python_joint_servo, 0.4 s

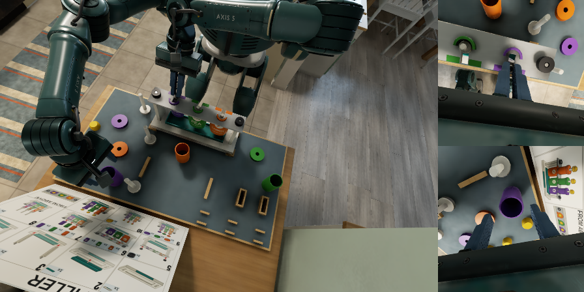R joints 101 17 -107 43 -72 90 -56, 626 -200 872, -2 0 -100, 98 -18 -2, 62. L joints 124 -3 -99 103 102 -77 -77, 356 -97 929, 35 0 -94, -1 -100 0, 6. Torso joints 251. Base. Camera 702 63 1416, -41 2 -91, -28 95 14
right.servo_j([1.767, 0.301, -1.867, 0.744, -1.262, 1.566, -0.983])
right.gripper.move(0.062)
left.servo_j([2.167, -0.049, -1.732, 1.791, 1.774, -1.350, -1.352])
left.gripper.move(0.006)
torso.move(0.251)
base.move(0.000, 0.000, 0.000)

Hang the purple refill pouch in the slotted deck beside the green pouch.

left.servo_j([2.155, -0.044, -1.741, 1.765, 1.765, -1.351, -1.381])
left.gripper.move(0.000)
